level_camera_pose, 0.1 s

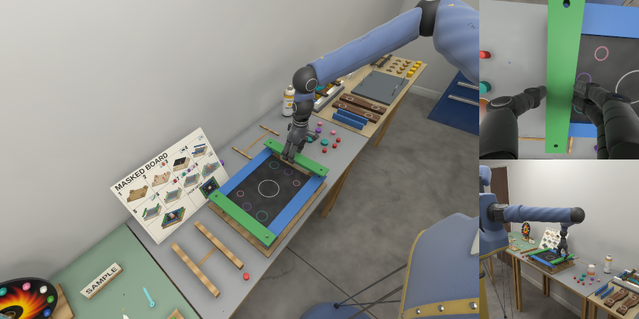R 201 768 708, 0 100 -1, -67 -1 -74, 44, tips 0 -32 176, 15 34 178, -15 34 178. Base. Camera 1773, -5 74 67, 100 7 0
R550692427500600499433499426044t500500500i500500500m500500500 B500500500

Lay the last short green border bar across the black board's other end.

R550693426499600499433499426029t500525492i500480495m500480495
